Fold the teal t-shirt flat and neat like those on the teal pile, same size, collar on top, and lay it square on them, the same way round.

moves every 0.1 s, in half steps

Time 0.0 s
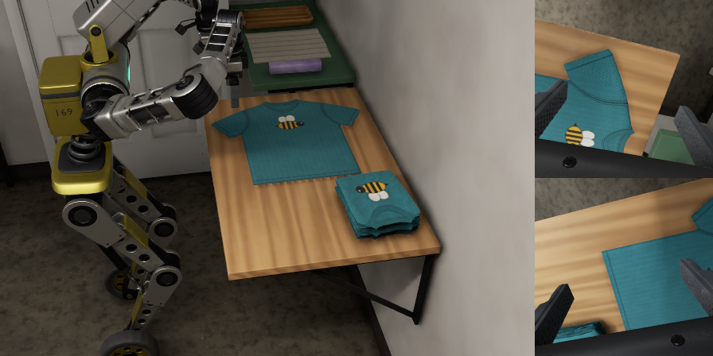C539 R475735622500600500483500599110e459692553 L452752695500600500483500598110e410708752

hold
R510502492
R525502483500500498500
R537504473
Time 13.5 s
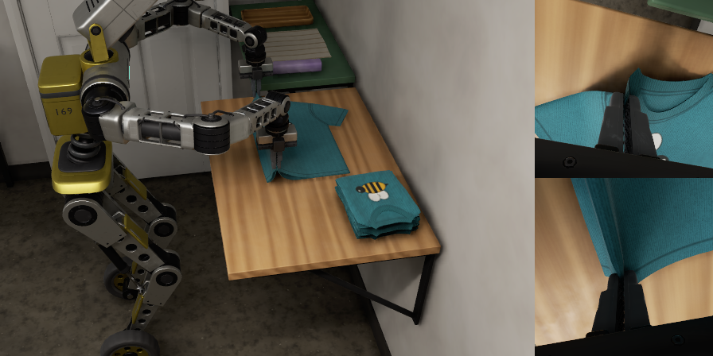C539 R505788612500600500599500517003e466719554 L488788711500600500598500517004e425727744

R488454498e498486496 L486454497e492474508
R486452495e491474486 L486452497
R484450495 L484450497
R482448497 L482448497
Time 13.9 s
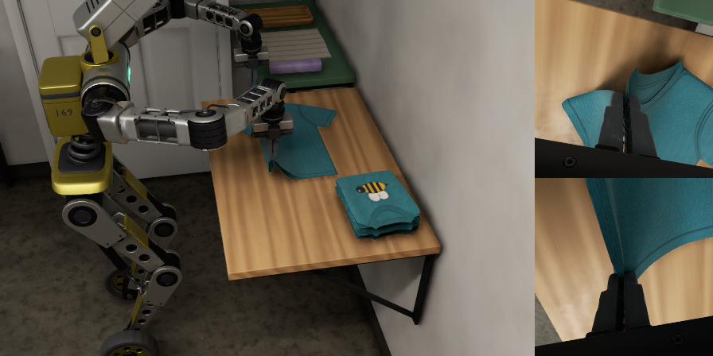C539 R502777611500600500599500517003e465714551 L485777711500600500599500517004e423721746

R480448497 L480448497
R480448495 L478446495
R478446497 L476446495
R476444497 L476446497
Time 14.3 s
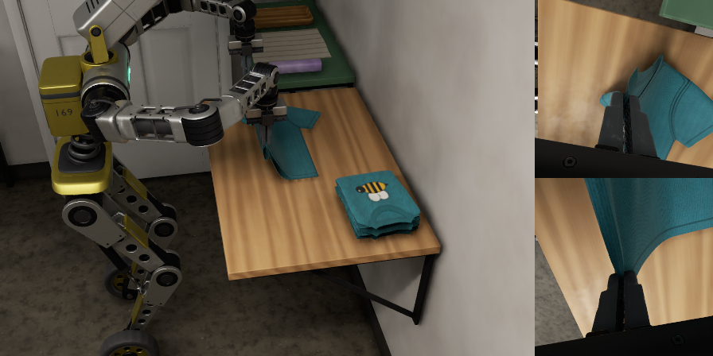C539 R497765611500600500599500517003e463709548 L480765710500600500599500517004e420717748

R474444495 L474446497
R474446495500500500500 L474446495
R474446495 L474444495
R474444495 L472444497e486472503
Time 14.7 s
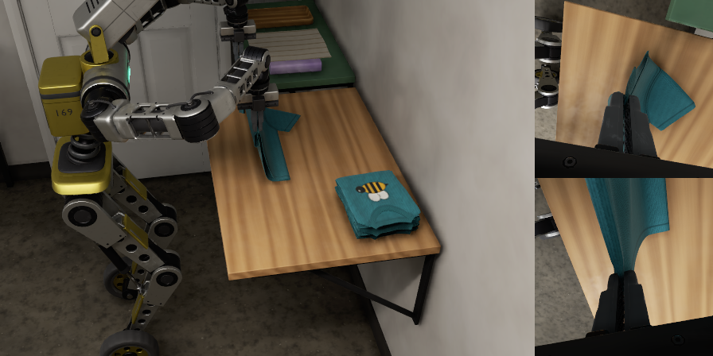C539 R491753610500600500599500517003e460704545 L474753709500600500598500517004e417713750

R474446495 L472446495
R474446495e486472493 L474448495
R474448495e484470493 L474448495
R474448495 L474448497
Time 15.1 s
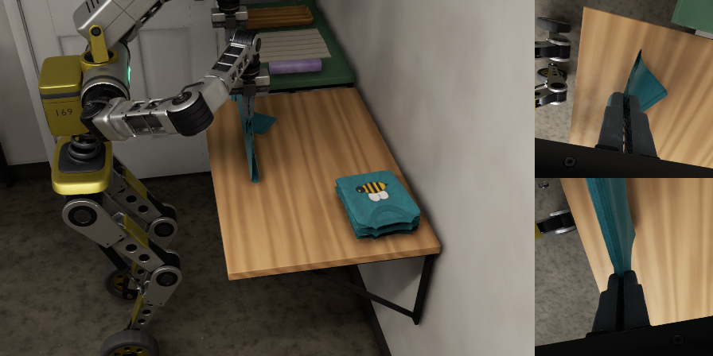C539 R485741609500600500599500517003e457698544 L468741708500600500599500517004e414708750

R474450495 L474448497e486472499
R476452495 L474452495e484464497
R476452495 L476454495e484464495
R478454495 L478454495e482464495
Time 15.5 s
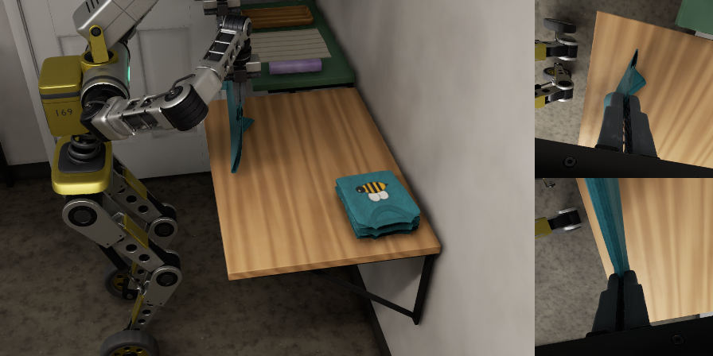C539 R481731608500600500599500517003e454693543 L463732707500600500598500517004e411701750

R480456497 L480456497e482462493
R482458497 L480458497e482466493
R482462497 L482460497e482468493
R484464497e486476501 L484462497e484468491
